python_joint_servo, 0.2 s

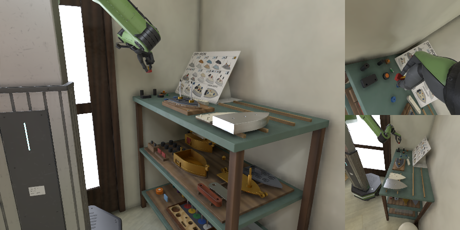R joints -8 45 117 -93 55, 397 -451 972, -13 -26 -96, 69 -72 10, 8, tips 15 31 125, 15 64 125, 7 44 72, -10 41 64. Torso joints 818. Base. Camera -903 -285 1050, 94 -22 -26, -23 -97 -1
arm.servo_j([-0.144, 0.777, 2.045, -1.621, 0.961])
arm.gripper.move(0.008)
arm.move_thumb(0.015, 0.031, 0.125)
arm.move_index(0.015, 0.064, 0.125)
arm.move_middle(0.007, 0.044, 0.072)
arm.move_ring(-0.010, 0.041, 0.064)
torso.move(0.818)
base.move(0.000, 0.000, 0.000)

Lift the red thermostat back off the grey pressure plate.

arm.servo_j([-0.143, 0.776, 2.045, -1.620, 0.961])
arm.gripper.move(0.006)
arm.move_thumb(0.015, 0.032, 0.124)
arm.move_index(0.015, 0.062, 0.125)
base.move(0.000, 0.000, -0.001)
